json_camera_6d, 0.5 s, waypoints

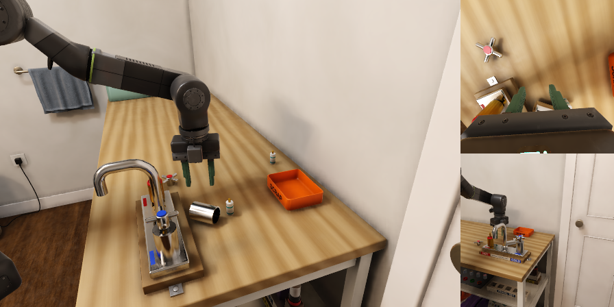R -77 68 737, 4 88 48, 100 -5 0, 48. Camera 1262, -5 -90 -44
{"arm": {"position": [-0.077, 0.068, 0.737], "rotation": [-0.023, -0.479, 0.878, 0.999, -0.050, -0.002], "gripper": 0.048}}

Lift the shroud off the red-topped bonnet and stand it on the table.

{"arm": {"position": [-0.072, 0.072, 0.718], "rotation": [-0.793, -0.364, 0.488, 0.604, -0.372, 0.705], "gripper": 0.057}}
